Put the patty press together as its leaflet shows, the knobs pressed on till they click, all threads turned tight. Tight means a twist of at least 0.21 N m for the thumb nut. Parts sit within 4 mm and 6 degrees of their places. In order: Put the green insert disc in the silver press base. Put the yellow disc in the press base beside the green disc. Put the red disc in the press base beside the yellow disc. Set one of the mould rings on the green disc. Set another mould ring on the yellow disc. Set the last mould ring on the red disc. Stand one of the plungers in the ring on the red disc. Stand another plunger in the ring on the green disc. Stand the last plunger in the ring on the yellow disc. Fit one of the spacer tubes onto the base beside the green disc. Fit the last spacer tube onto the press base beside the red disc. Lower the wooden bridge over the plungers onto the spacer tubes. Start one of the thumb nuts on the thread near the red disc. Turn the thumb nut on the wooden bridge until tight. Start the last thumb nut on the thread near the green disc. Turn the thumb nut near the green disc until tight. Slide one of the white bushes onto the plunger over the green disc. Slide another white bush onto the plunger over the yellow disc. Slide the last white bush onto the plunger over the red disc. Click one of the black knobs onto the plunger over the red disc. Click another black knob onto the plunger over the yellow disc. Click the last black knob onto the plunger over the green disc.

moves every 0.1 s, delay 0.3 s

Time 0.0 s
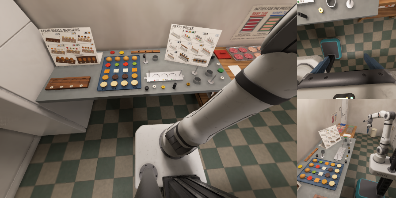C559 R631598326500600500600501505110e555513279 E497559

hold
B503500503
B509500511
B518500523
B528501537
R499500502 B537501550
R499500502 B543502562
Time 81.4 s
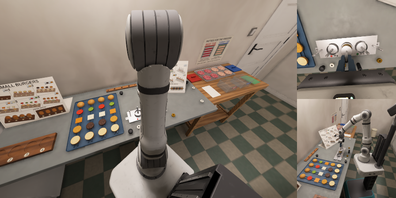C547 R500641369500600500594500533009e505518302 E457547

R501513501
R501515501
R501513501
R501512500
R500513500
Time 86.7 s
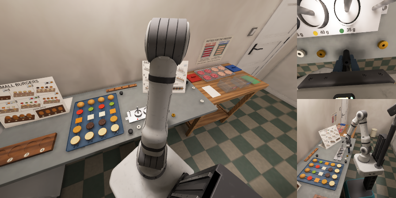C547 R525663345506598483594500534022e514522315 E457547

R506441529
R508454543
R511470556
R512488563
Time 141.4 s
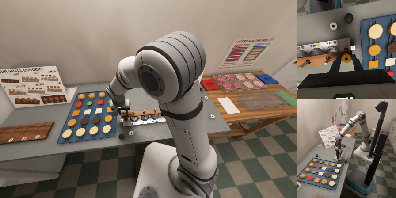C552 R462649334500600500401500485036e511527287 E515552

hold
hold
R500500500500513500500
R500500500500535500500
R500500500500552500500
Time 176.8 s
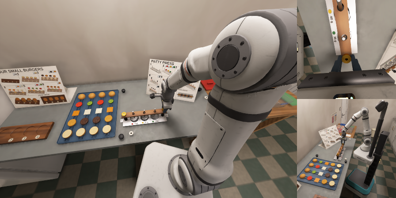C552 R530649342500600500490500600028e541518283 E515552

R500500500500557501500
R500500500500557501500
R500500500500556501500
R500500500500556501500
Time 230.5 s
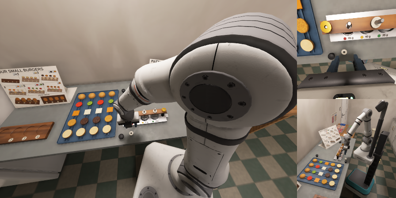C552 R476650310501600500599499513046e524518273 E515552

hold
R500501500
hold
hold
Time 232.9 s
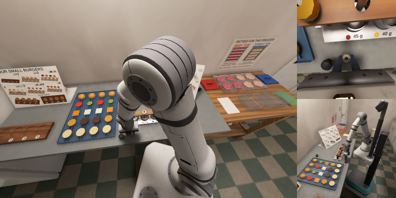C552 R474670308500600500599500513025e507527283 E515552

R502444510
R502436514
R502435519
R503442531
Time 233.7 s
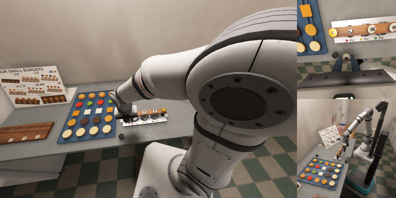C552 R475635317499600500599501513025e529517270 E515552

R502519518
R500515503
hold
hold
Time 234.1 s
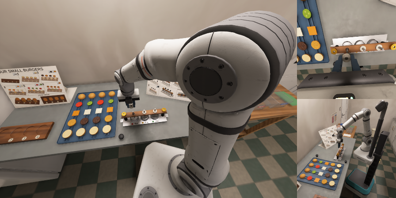C552 R477630337500600499599500513025e527519278 E515552

hold
hold
R501507496
R502513493
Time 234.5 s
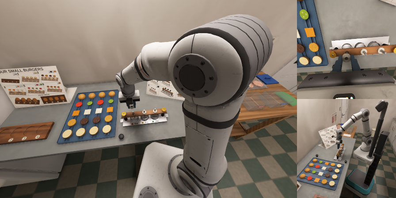C552 R477634338500600500599500513025e525520280 E515552

R502517493
R501516495
R500513497
R500509499
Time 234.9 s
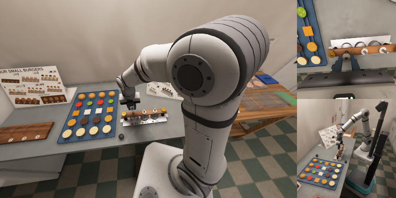C552 R477638336500600500599500513025e524520281 E515552

R500505500
hold
hold
hold
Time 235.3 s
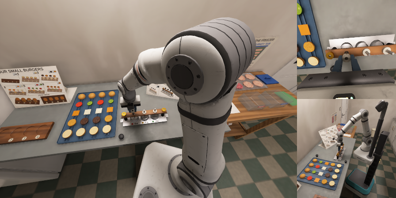C552 R477642335500600500599500513025e523521283 E515552

R500506500
R500512500
R501515500
R501513499
R501510499
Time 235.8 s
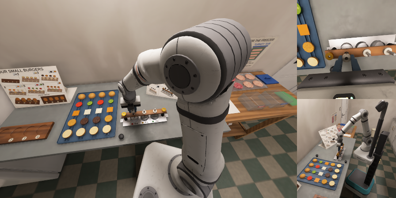C552 R477644335500600500599500513025e522522283 E515552

R500508500
hold
hold
hold
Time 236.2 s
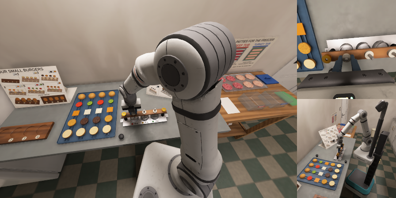C552 R478649335500600500599500513025e520523286 E515552

hold
hold
R500502500
R500503500500500500511
R500503500
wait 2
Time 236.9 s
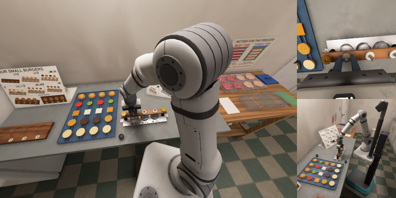C552 R478650335500600500599500513025e519524287 E515552

R500498500
R500489500
R499479497
R493469487
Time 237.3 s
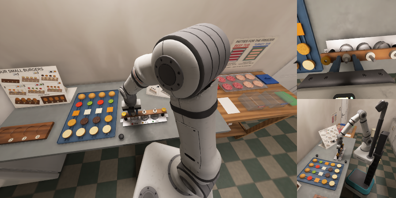C552 R478651335500600500599500513036e519524287 E515552

R485467473500500500516
R476475458
R472489448
R470508446
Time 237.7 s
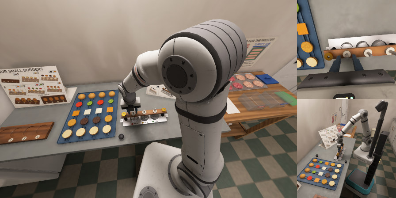C552 R476644333500600500599500513036e522521282 E515552

R472524450
R478537461
R485542472
R491537483
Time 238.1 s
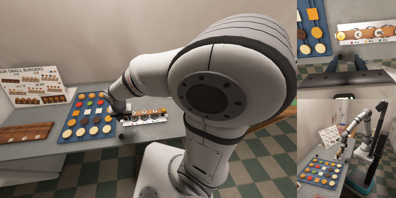C552 R466638315500600501599500513052e522519272 E515552

R495527491
R498514496
hold
hold
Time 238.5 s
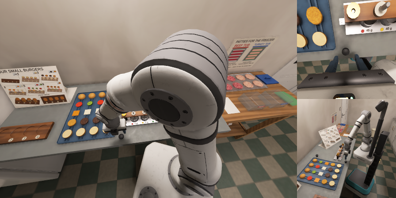C552 R459653302501600500599499513052e511523273 E515552

hold
R500507502
R500515503
R500522503
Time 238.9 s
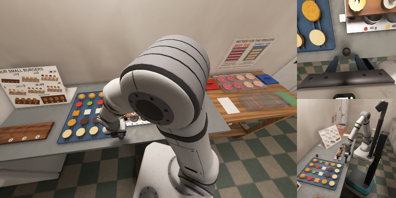C552 R458657301500600500599500513052e508524275 E515552

R501524502
R501521501
R500515500
R500507500
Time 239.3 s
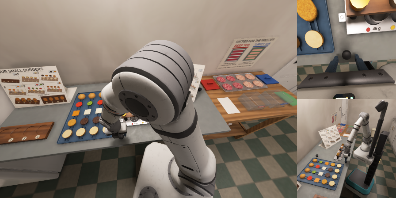C552 R458663302500600500599500513052e505526277 E515552

hold
hold
R500500500500500500472
hold
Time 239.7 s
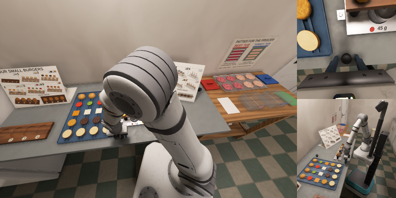C552 R459669302500600500599500513052e500529280 E515552

hold
hold
hold
hold
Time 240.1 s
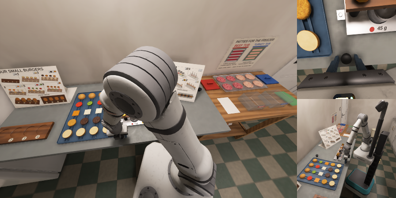C552 R459669302500600500599500513043e500529280 E515552

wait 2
R500489500500500500490
R501477502
R503460506
R506449510
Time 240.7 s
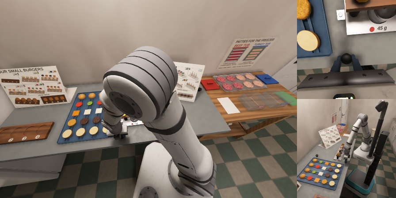C552 R459668302500600500599500513032e501529279 E515552

R507440514
R509438517
R513442525
R518450535
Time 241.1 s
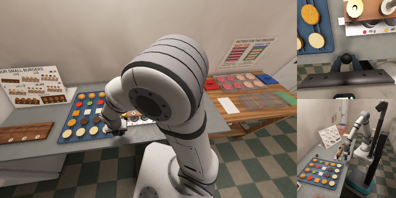C552 R460654304500600500599500513032e511523275 E515552

R523466546
R527482553
R528497555
R525507550
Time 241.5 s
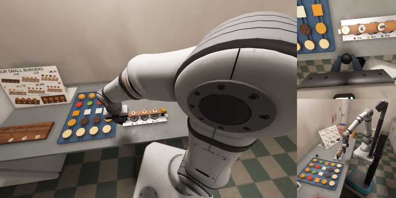C552 R465631314500600500599501513032e526517270 E515552

R516516532
R506520513
R501515502
hold
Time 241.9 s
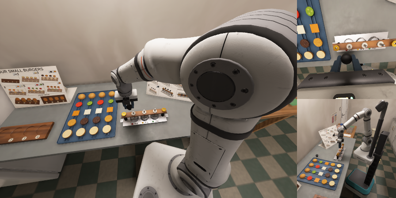C552 R475627335499600499599501513032e528518276 E515552

hold
hold
hold
R500507496
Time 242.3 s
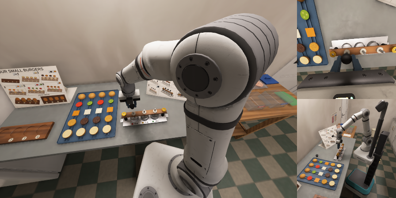C552 R477633338500600500599500513032e526520280 E515552

R501513493
R501517492
R501516495
R500514497
R500510499
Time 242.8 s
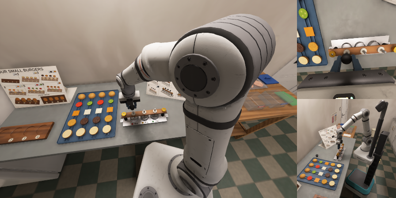C552 R477635337500600500599500513032e525520280 E515552

R500505500
hold
R500500500
hold
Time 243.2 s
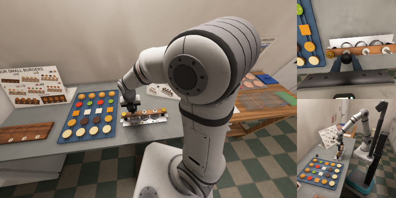C552 R477641335500600500599500513032e523521282 E515552

hold
R500503500
R500507500
R500508500
R500507500
R500508500
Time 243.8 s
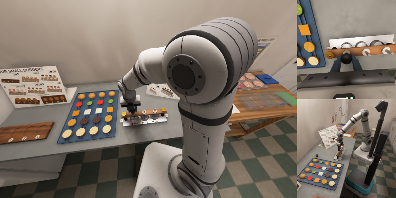C552 R477642335500600500599500513032e523521282 E515552

R500510500
hold
hold
R500505500
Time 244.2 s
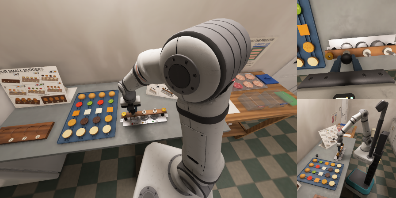C552 R477643336500600500599500513032e522522284 E515552

R500500500
R500496500
R500491499
R500488499
R500488500
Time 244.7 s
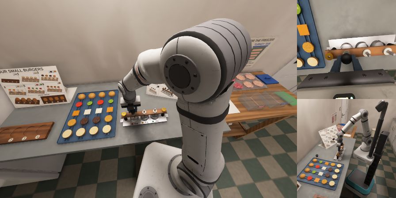C552 R477643335500600500599500513032e522522283 E515552

hold
R500496500
hold
hold
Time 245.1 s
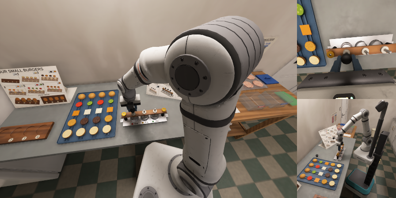C552 R477639335500600500599500513032e524521281 E515552

R500500500
R500503500
R500508500
R500511500
R500510500
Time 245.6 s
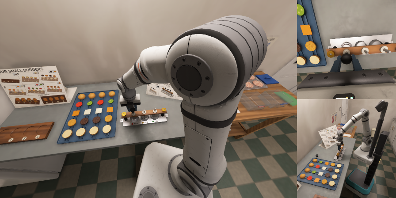C552 R477639335500600500599500513032e524520281 E515552

R500507500500500500510
hold
hold
hold
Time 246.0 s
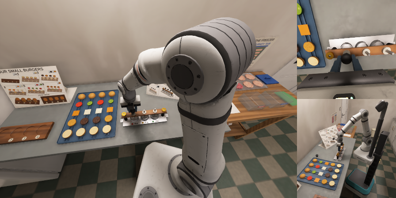C552 R477643335500600500599500513032e523521283 E515552

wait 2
R500488500
R498478503500500500510
R488474516
R476479533
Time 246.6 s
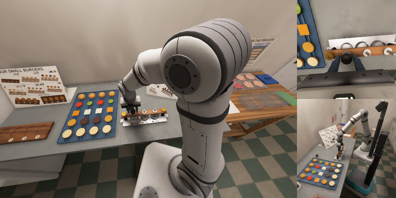C552 R477643335500600500599500513042e522522283 E515552

R465488548
R461496555
R460501557
R462506559
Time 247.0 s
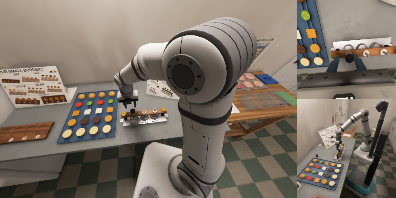C552 R473634342500600500599500513052e522522284 E514552

R466512560
R472518561
R479526561
R485532561
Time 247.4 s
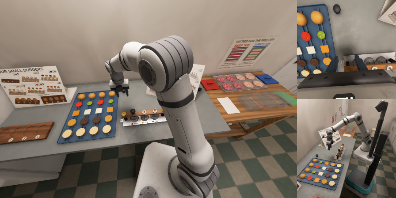C552 R457634364500600499599500513052e510534300 E515552

R490535556
R493534549
R495529535
R497523521
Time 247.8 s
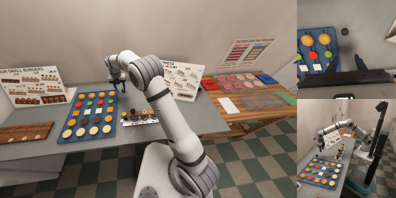C552 R448644389500600499599500513052e500554319 E515552

R499513509
hold
R500499500501500500500
hold
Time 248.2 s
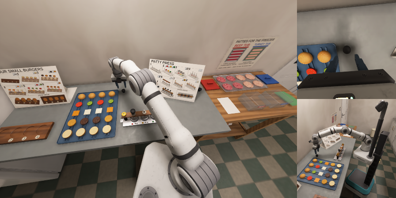C552 R446656404500600499599500513052e496573329 E515552

hold
R500500500
R500501500
R500507501
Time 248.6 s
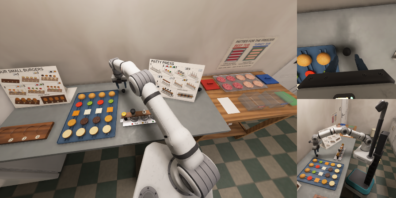C552 R446657405500600500599500513052e496574330 E515552

R501515502
R501523503
R501526502
R500521501
R500514500
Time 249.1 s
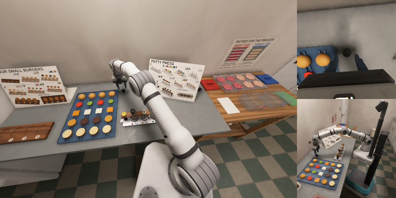C552 R446659405500600500599500513052e496576331 E515552

R500507500
hold
hold
R500499499500500500472
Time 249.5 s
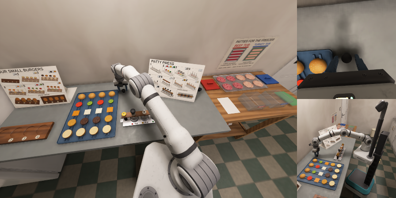C552 R446668406500600500599500513052e495580332 E515552

hold
R500500500
hold
hold
